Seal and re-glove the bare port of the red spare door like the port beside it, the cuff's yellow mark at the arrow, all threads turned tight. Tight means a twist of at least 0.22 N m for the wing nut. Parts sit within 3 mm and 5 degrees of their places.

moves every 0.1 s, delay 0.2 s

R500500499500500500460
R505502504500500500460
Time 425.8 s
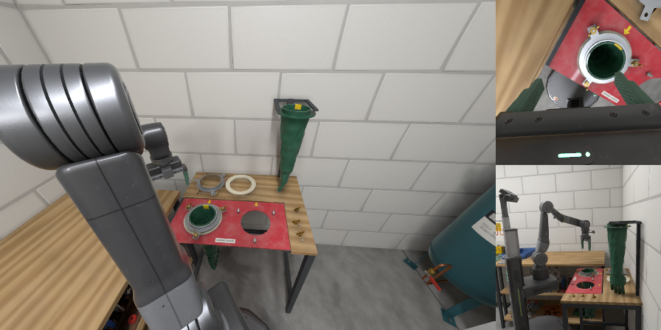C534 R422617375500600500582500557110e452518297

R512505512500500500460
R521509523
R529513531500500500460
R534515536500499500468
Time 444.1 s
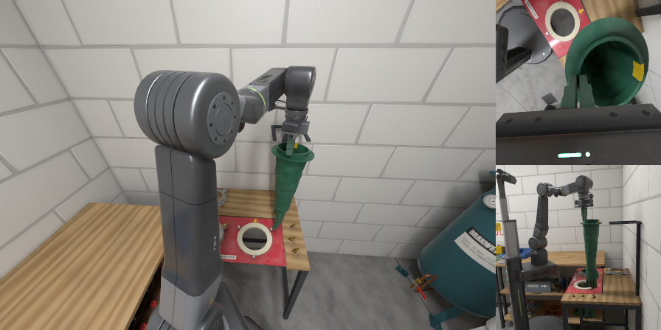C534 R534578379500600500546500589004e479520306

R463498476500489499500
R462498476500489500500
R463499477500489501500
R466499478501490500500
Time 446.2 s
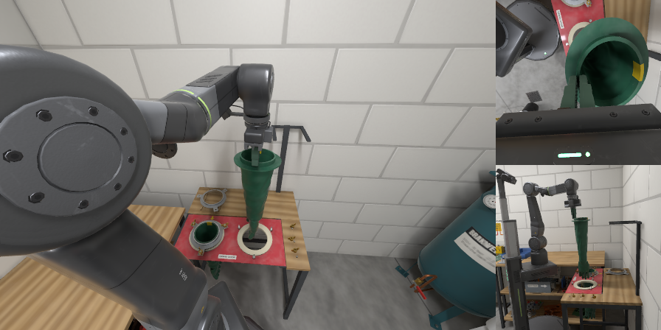C534 R504577361500600506519494598004e464515274

R499501500
R499507500e500509500
R499516500e500518500
R499522500e500522500
R499524499e500521499
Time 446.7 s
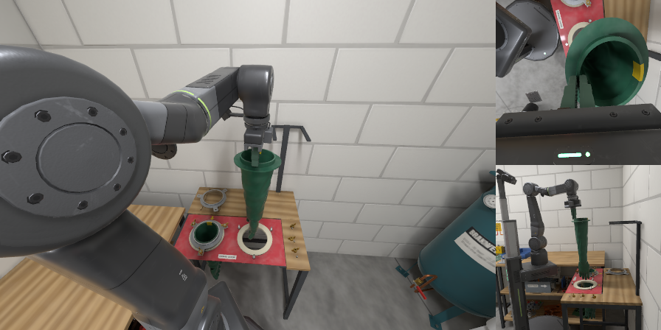C534 R503577361500600506519494598004e464515274

R499522499e500520499
R499518499e500520500
R500513500e500520500
Re500513499
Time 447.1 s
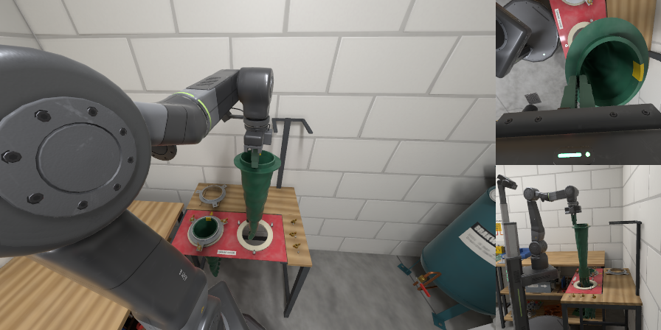C534 R503578361500600506519494598004e464515274

hold
R499498499
hold
hold
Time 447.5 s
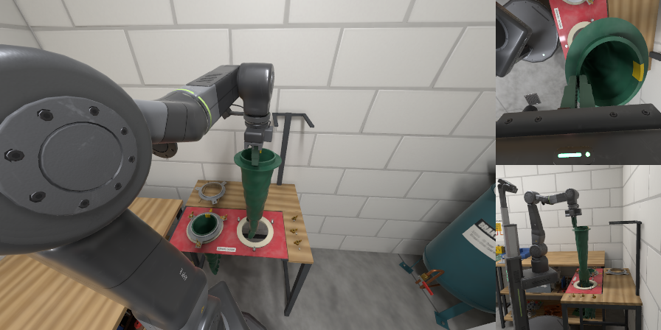C534 R504576361500600506519494598004e464515274

R499508500
R499519500501501499500
R499530500
R498538500
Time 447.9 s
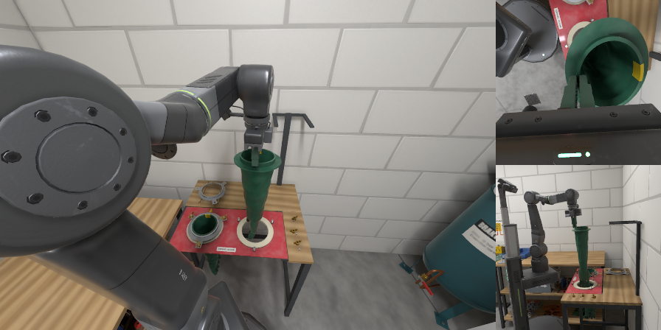C534 R503578361500600506519494598004e464515274

R498545500
R499548500
R499550500
R499550499
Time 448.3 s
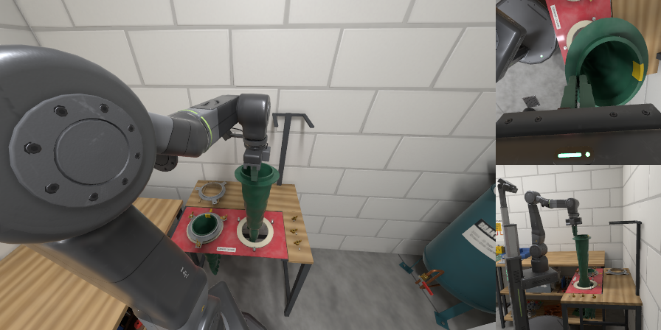C534 R503595361501600506520494598004e465515276

R499550499
R500550500
R500550500
R499549499
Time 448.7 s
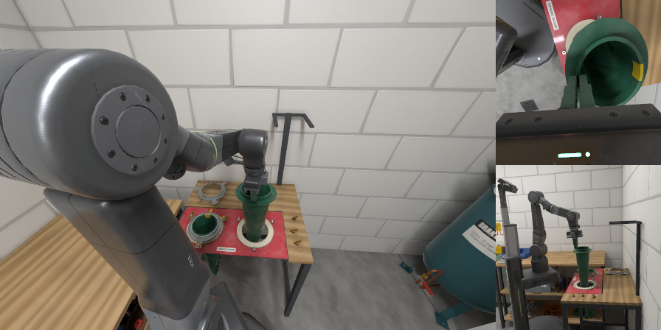C534 R503618361501600506520494598004e467516284

R499549499
R499550499
R499550500
R499549500
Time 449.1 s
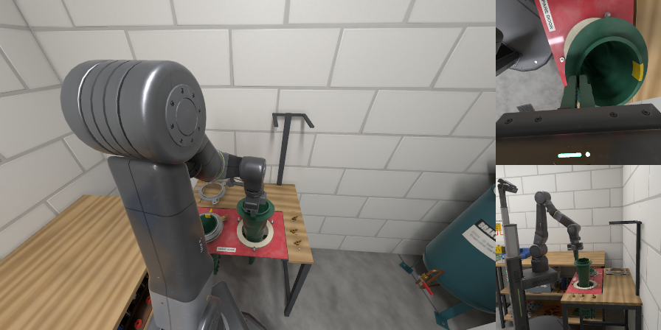C534 R503641361501600506520494598004e471518299

R499546499
R499541499
R500531499
R500523499
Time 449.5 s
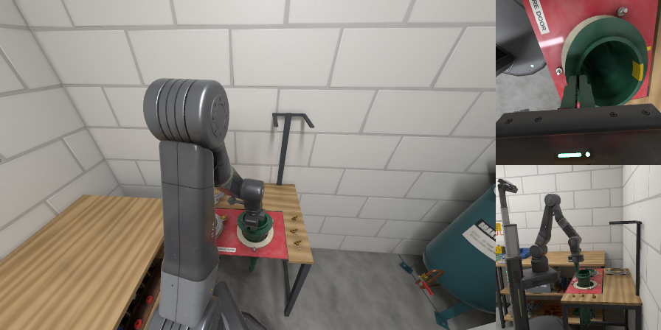C534 R503664361501600506520494598004e476525319

R499517499
R499514499
R499512499
R500512499
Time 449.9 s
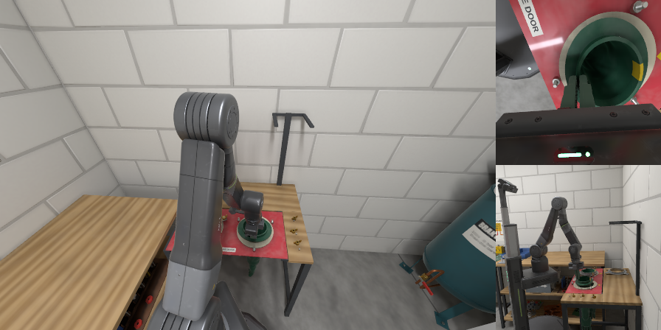C534 R503676361501600506520494598004e479531331

R499507499
hold
hold
R499499499
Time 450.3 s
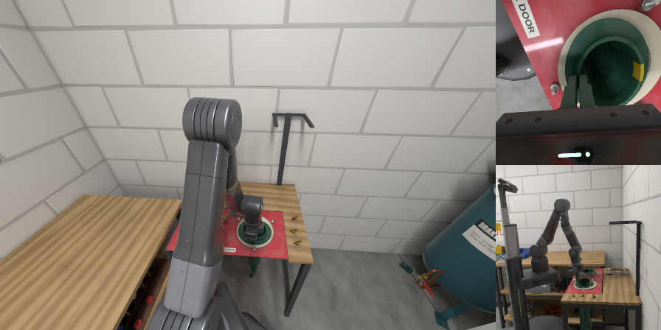C534 R503680361501600506520494598004e480534336

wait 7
R499498499501500500518
R499499499500500500500
hold
hold
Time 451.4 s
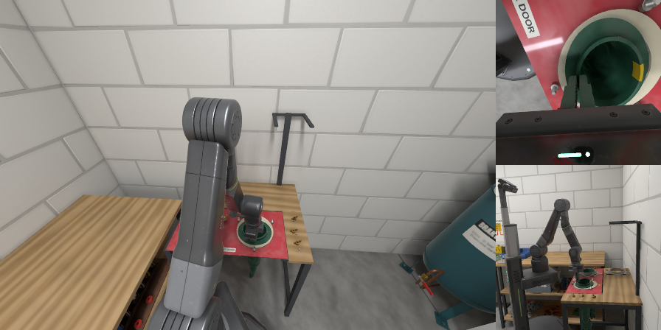C534 R503680361501600506520494598006e480534336

hold
R500494500
R500485500
R494477505
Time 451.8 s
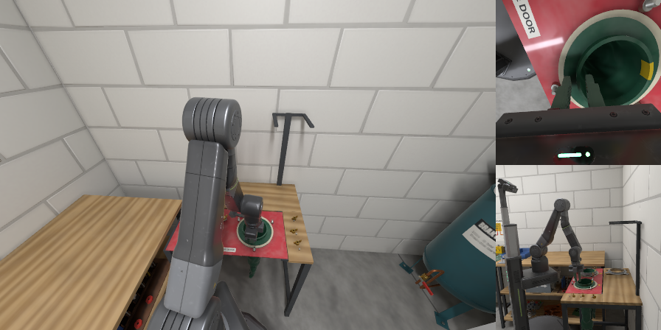C534 R503680361501600506520494598022e480534336

R485471513500500500516
R476477523
R468489532499500501500
R464498537
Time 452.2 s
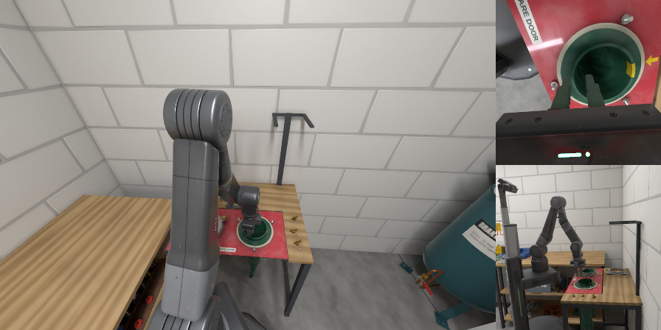C534 R499670365501600506520494598022e476529328

R463500537
R463500536500500500500
R463500536
R463500537499500501500
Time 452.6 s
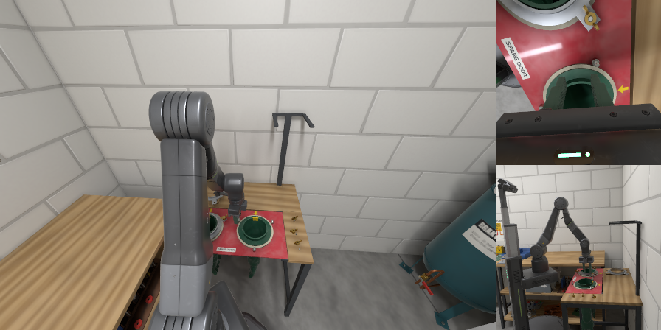C534 R483668381501600504520495598038e467531332

R463499537
R464499536
R464499536500500500500
R464499536
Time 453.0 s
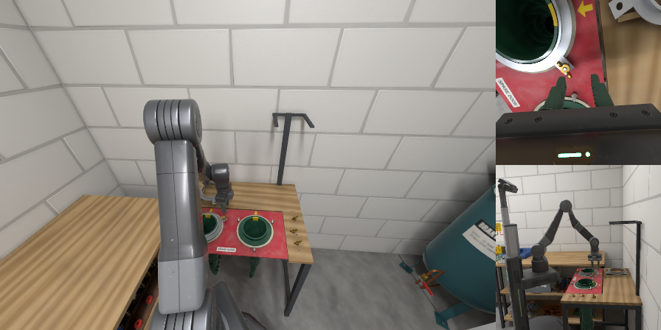C534 R467669398500600503520497598038e458536339

R463499536
R464499536500501501500
R464500536499501501500
R464500536
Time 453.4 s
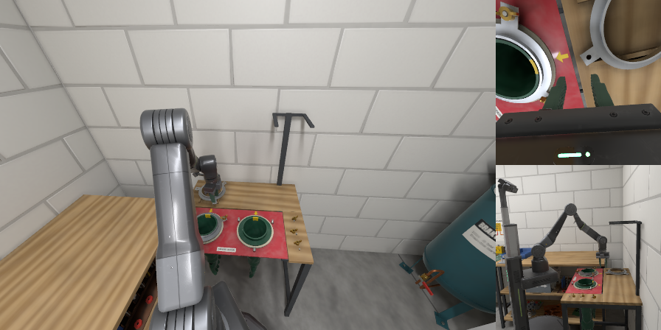C534 R451669414501600502520497598038e450543347

R463499536
R464499536500500500500
R464499536
R465501535499500501500
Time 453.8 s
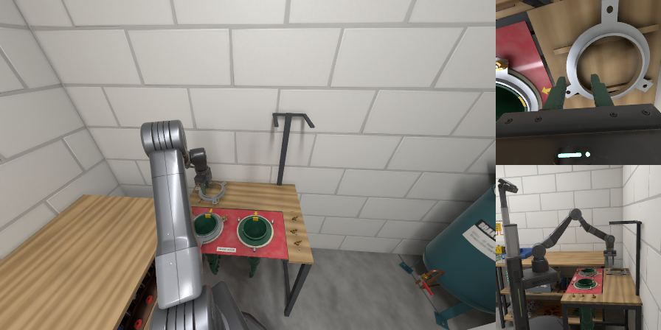C534 R435669431500600501521499598038e442553355

R466504533
R475511524
R487517512
R496515503
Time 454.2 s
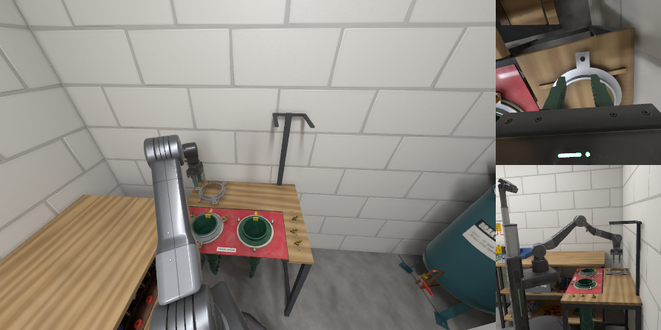C534 R420670446500600499521501598038e434568363

hold
hold
hold
hold
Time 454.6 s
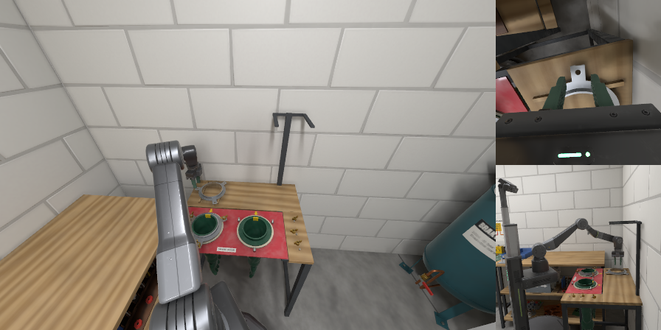C534 R418675448500600500521500598038e431574366

hold
hold
R501498499
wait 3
R500508499
R500517498
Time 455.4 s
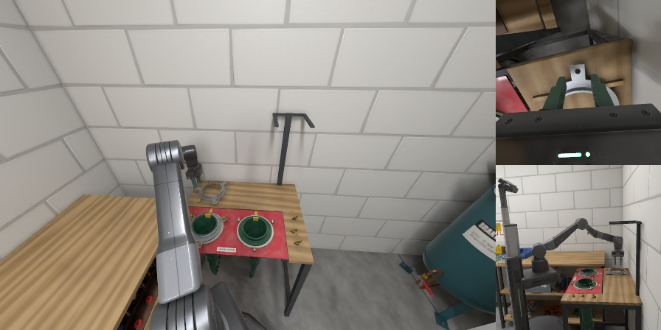C534 R418675448500600500521500598038e432574366

R501520498
R500517499
R500510498
hold
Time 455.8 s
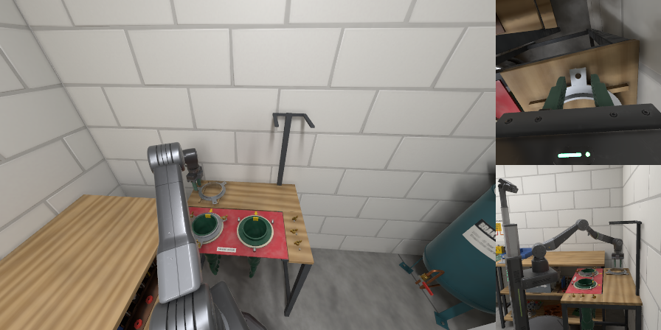C534 R419681447500600500521500598038e431577367

R500498499
R500499499500500500474
hold
hold
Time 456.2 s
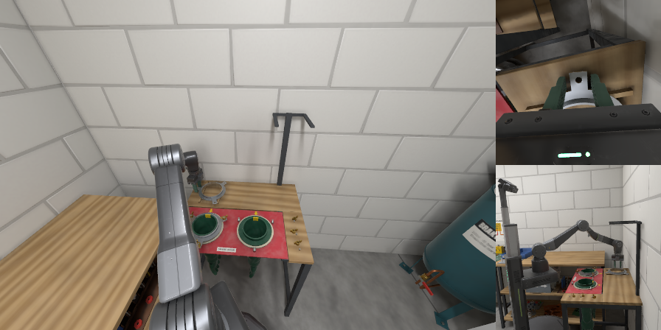C534 R419684447500600500521500598038e431578368

hold
hold
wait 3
R500489499
R501479499
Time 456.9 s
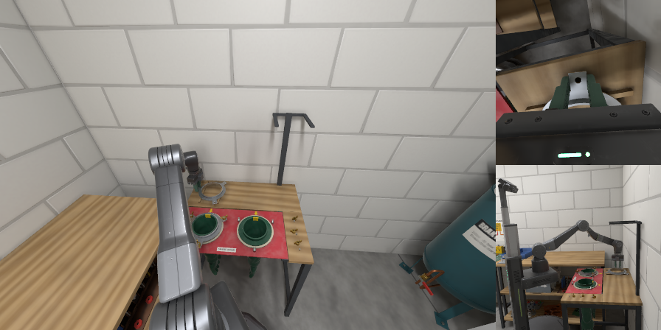C534 R419684447500600500521500598026e431578368

R504470496
R508467490500500499500
R518473481500503499500
R529485473500506499500
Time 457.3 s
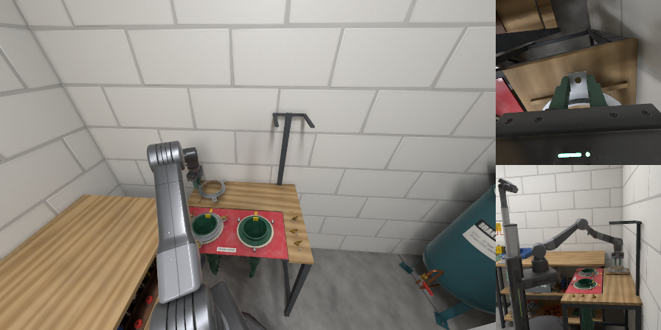C534 R419677447499600500521500598026e432573366

R536494469500506500500
R538498467500506500500
R538499465499506499500
R538499465499506499500
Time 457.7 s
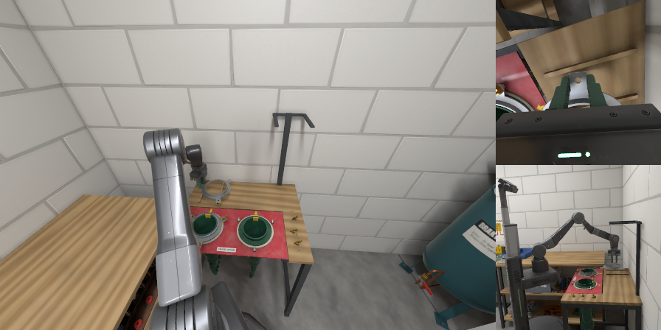C534 R431669437499600501528500596026e439559359

R538499465500507499500
R538499465500507499500
R539498466499506499500
R538499466499506499500
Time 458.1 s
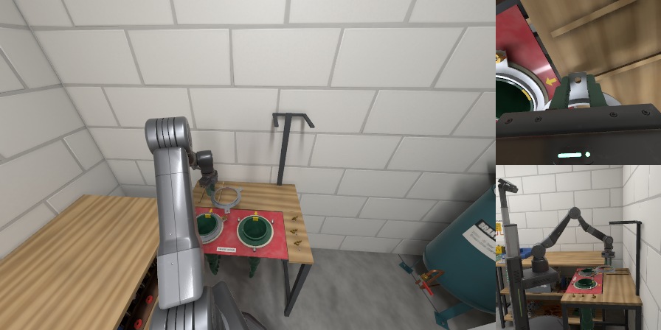C534 R447670422499600501537500593026e447549352

R538499466500506499500
R538499465500506499500
R538499465499506500500
R537499466499506500500
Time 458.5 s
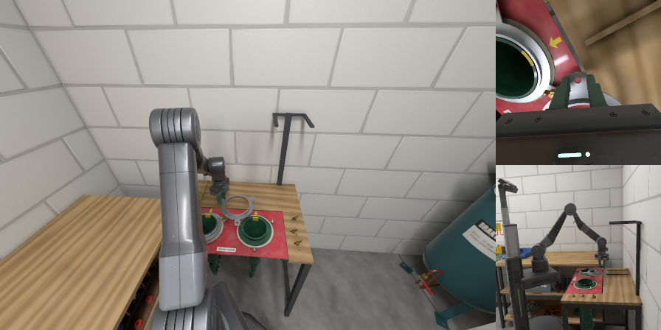C534 R464670407499600501546500589026e456541346

R535499470500506499500
R530501474500505499500
R519508482499503499500
R509513490
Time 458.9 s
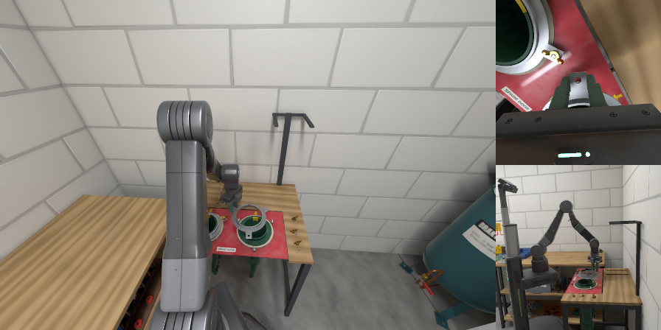C534 R481670393499600501554500584026e465536340

R503510495
hold
hold
hold
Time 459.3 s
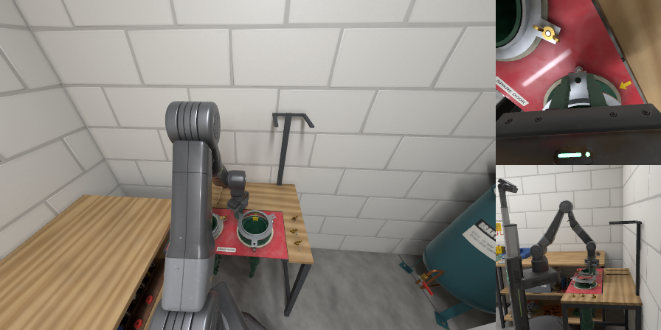C534 R486674388499600500556500583026e468537342

R500505500500501499500
R501511500
R500511500
R500508499
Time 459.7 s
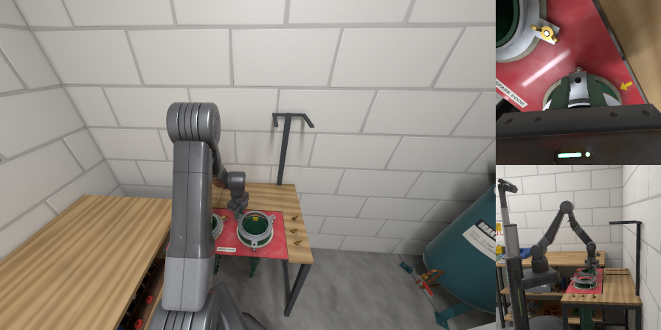C534 R486676388500600500557500582026e468538343

R500508498
R500509499
R500509499
R500509499
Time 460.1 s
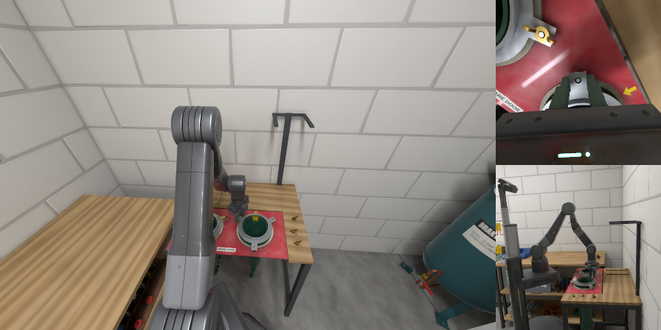C534 R487681388500600500557500582026e468541346

R500506499
hold
hold
R500499499
